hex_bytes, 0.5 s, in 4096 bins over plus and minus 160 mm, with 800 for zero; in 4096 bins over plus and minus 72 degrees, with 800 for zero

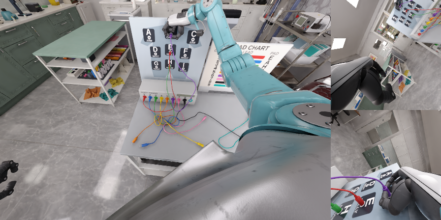R 25 223 666, -26 86 44, -93 -35 13, 1, tips 16 35 105, 19 57 107, 7 45 63. L -488 416 53, -25 83 49, -3 50 -86, 13, tips 18 -27 107, 17 -67 108, 7 -43 74. Base. Head -33 52. Camera 598, 0 79 62, 100 0 0

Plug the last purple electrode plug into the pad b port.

7BD7FC822800800800FFF8117FE7EA7FB810824800800800800800800800800800DEC8008008008008008008008008007FD803801800800
